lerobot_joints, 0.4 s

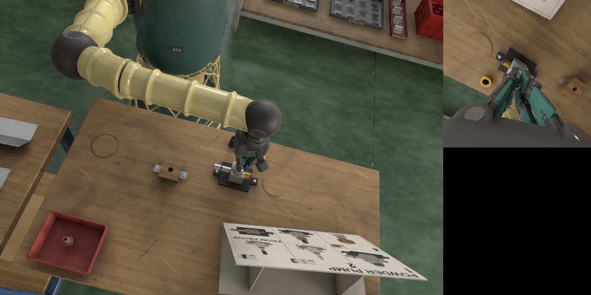R joints 113 4 88 76 112 95 -110, 726 220 123, 0 0 -100, 5 -100 0, 6. Torso joints 411. Base. Camera 1119 47 964, -45 12 -88, -1 99 14
{"j1.pos": 112.9, "j2.pos": 4.5, "j3.pos": 87.7, "j4.pos": 76.5, "j5.pos": 112.5, "j6.pos": 94.7, "j7.pos": -110.2, "grip.pos": 5, "t1.pos": 411.3, "forward.pos": 0.0, "left.pos": 0.0, "turn_left.pos": 0.0}

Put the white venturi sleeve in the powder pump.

{"j1.pos": 112.5, "j2.pos": 4.5, "j3.pos": 87.4, "j4.pos": 76.7, "j5.pos": 112.2, "j6.pos": 94.3, "j7.pos": -110.1, "grip.pos": 0, "t1.pos": 411.2, "forward.pos": -0.1, "left.pos": 0.0, "turn_left.pos": 0.0}
